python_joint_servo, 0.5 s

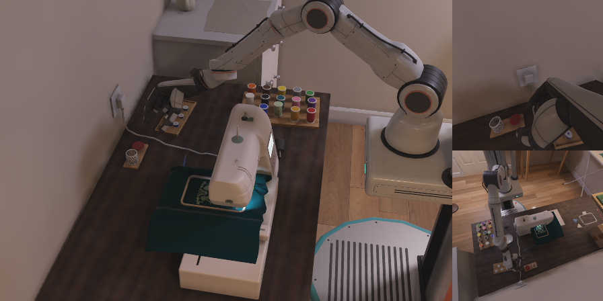R joints 16 54 83 -62 -28 117, 868 -69 832, 36 61 -71, 86 -52 -1, 31, tips 22 30 176, 22 103 178, 9 62 106, -14 57 94, -30 56 85. Torso joints 513. Base. Camera 372 1436 2060, 13 -75 -65, -99 -16 0
arm.servo_j([0.278, 0.940, 1.455, -1.086, -0.493, 2.041])
arm.gripper.move(0.031)
arm.move_thumb(0.022, 0.030, 0.176)
arm.move_index(0.022, 0.103, 0.178)
arm.move_middle(0.009, 0.062, 0.106)
arm.move_ring(-0.014, 0.057, 0.094)
arm.move_little(-0.030, 0.056, 0.085)
torso.move(0.513)
base.move(0.000, 0.000, 0.000)

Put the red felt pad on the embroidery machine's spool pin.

arm.servo_j([0.232, 1.051, 1.282, -1.290, -0.449, 2.185])
arm.move_thumb(0.022, 0.029, 0.176)
arm.move_index(0.021, 0.103, 0.178)
arm.move_ring(-0.014, 0.057, 0.093)
